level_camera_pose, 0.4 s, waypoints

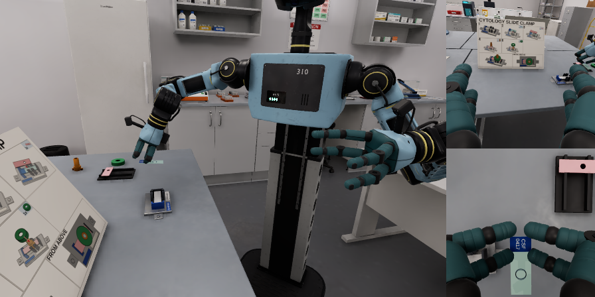R -266 310 758, -44 89 -8, -21 -2 98, 7, tips 19 -12 107, 19 11 106, -19 15 109, -19 -16 109. L 203 152 421, -99 12 -8, -9 -7 99, 112, tips 19 66 131, 19 -66 131, -19 -66 131, -19 66 131. Base. Camera 1256, 1 32 95, 100 -3 0
R434578439456589492479498598007t500500500i500500500m500500500r500500500 L551538355401512492491493599112t500500500i500500500m500500500r500500500 B500500500

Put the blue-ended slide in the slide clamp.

R443578426464589470434499575006m500495498r500505498
